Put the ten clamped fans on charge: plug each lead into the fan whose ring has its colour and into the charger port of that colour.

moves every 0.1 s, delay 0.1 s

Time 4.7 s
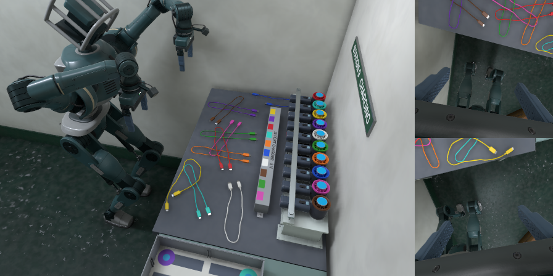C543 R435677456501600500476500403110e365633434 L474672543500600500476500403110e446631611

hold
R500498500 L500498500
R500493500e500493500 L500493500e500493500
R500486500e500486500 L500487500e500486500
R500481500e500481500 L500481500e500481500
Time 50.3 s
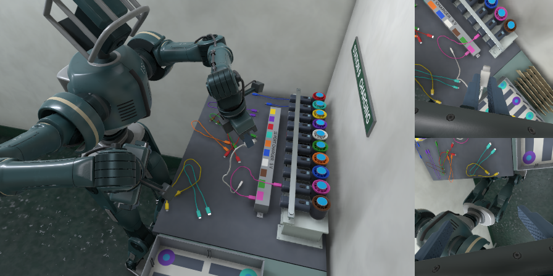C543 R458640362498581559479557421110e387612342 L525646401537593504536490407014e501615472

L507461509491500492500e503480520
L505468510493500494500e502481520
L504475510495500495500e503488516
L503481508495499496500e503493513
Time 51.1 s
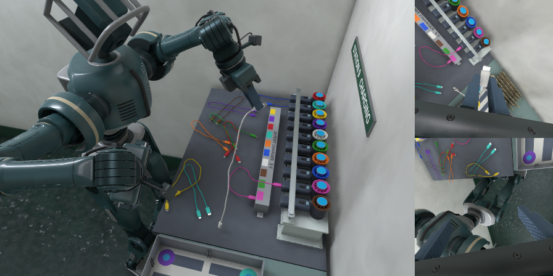C543 R458640362498581559479557421110e387612342 L529625407551586489532470410014e504606484

L504524522508512504500
L506536531511517506500e519510534
L508545537513520509500e520513539
L507550538513521511500e520522536
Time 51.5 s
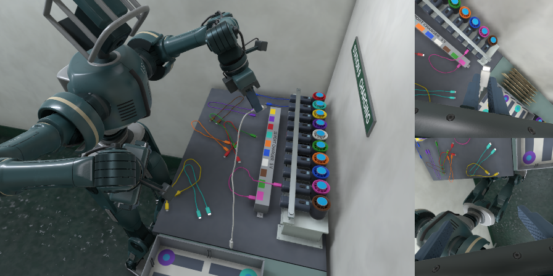C543 R458640362498581559479558421110e387612342 L531638418543590491515483403014e512611497

L507554535511521511500e520531534
L507556533509520509500e516531535
L506556531506517507500
L505557530503513505500
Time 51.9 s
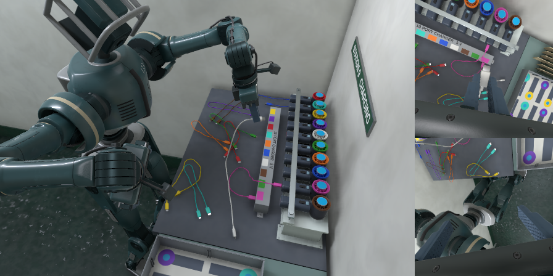C543 R458640362498581559479558421110e387612342 L534658431529596495489498401014e518621508

L506558529501508502500
L506558529
L506557529
L506557529
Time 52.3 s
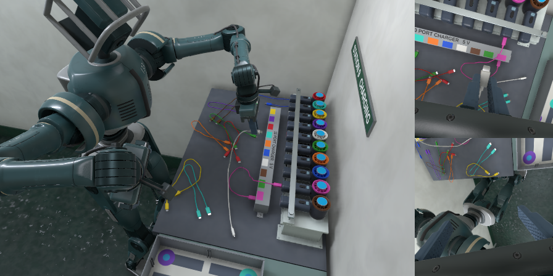C543 R458640362498581559479557421110e387612342 L537687446524597494475500403014e522639526

L506558528
L506559526
L506559525
L505560522
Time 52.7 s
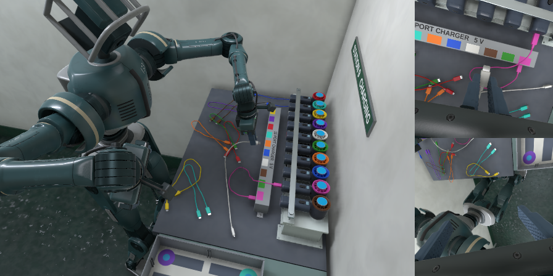C543 R458640362498581559479557421110e387612342 L540712458524597494476500403014e519651537

L505559516e495522507
L505556510e497520499
L504547504
L503537501
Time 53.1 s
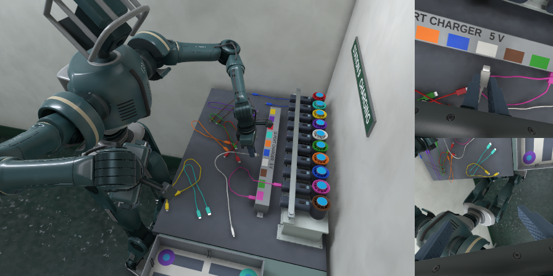C543 R458640362498581559479557421110e387612342 L542735464523597494476500403014e518658539

L503525500
L503515499
L502506499
L500501500501500500500
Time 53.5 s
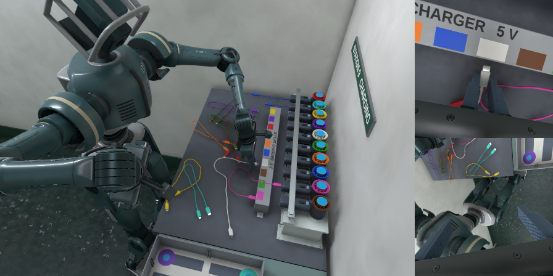C543 R458640362498581559479557421110e387612342 L543747464524597494476500403014e517665536

hold
hold
L500500500
hold
L502500500
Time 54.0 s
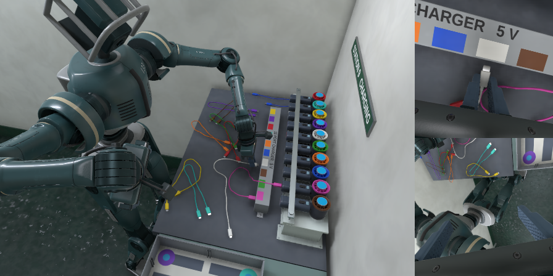C543 R458640362498581559479557421110e387612342 L543747464524597494475500403014e517665536

L505499500
L506499499
L505500499
L505500499
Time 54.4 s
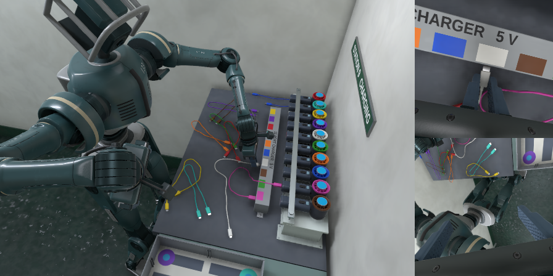C543 R458640362498581559479557421110e387612342 L545747464524597494476500403014e518664535

L505500499
L508501498499500499500
L511501498
L511501498
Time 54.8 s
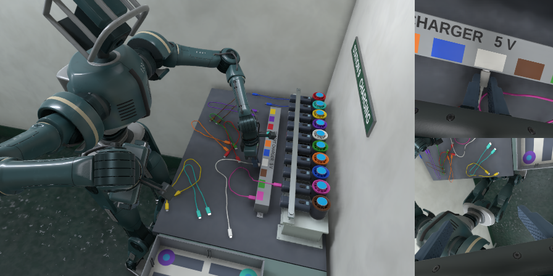C543 R457640362498581559479557421110e387612342 L547747463524597494475500403014e518665534

L510501498500500498500
L511501498
hold
hold
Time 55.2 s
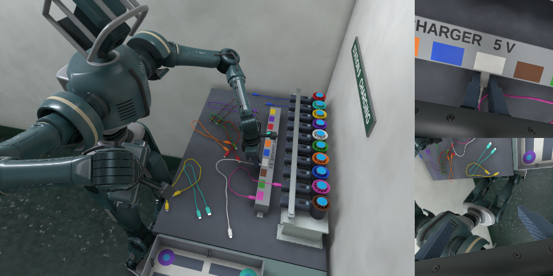C543 R457640362498581559479557421110e387612342 L547747463523597494475500403014e518665534

L506501499499500498500
L501501500499500499500
L500501500
hold
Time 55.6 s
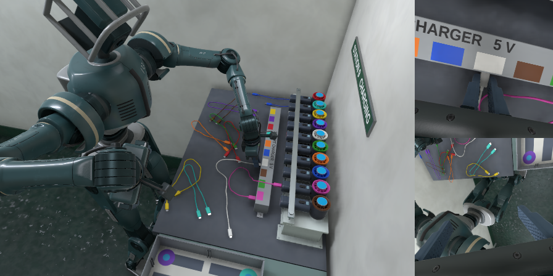C543 R458640362498581559479557421110e387612342 L547747463523597494475500403014e518665534

hold
L501501500500499500510
L501501500500499500507
hold
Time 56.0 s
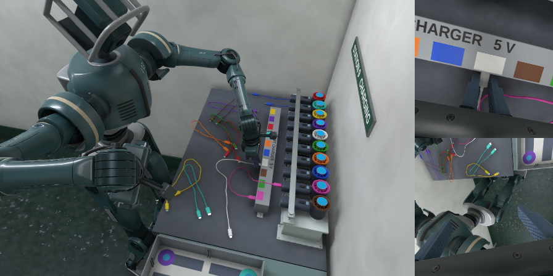C543 R458640362498581559479557421110e387612342 L547747463524597494475500403021e518665534

hold
L499494500e502494499
L498485500
L496470497500503500500
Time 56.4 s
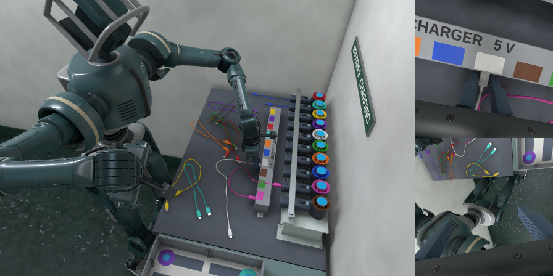C543 R458640362498581559479557421110e387612342 L547744463524597494476500403021e518663535

L492454491500508500503
L487452476500515499500
L480463456499521498500e508485478
L475479441499525498500e509492463
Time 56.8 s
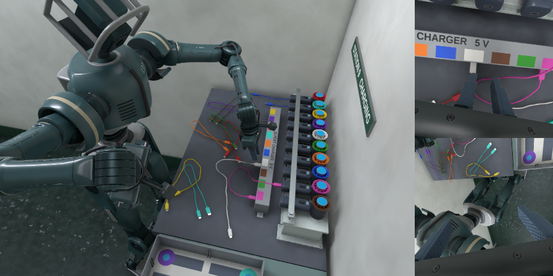C543 R458640362498581559479557421110e387612342 L541726453523597488456500410024e520655532

L474492436499527498500e507499454
L474498434499528498500e504502450
L474500434498528498500e500505449
L474500433498527498500e496506447
